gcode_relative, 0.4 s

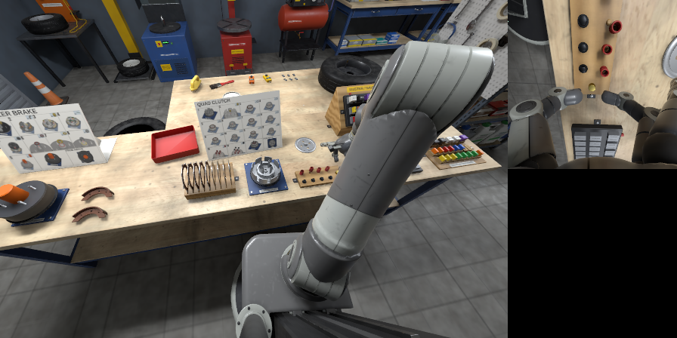R 481 -262 90, 0 0 -100, 99 12 0, 29, tips 0 -28 158, 30 125 157, 0 25 160, -30 125 157. Camera 12 154 745, 58 -2 -82, -4 -100 0

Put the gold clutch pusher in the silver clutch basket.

G91 G1 X1.7 Y-7.2 Z-18.1
